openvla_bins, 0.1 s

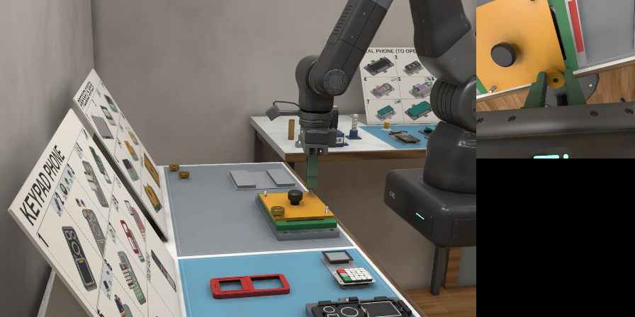R 154 47 1174, -2 96 27, 2 -27 96, 25. Base. Camera 424, 2 -96 -27

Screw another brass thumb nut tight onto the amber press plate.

128 130 129 128 128 128 34 128 128 128
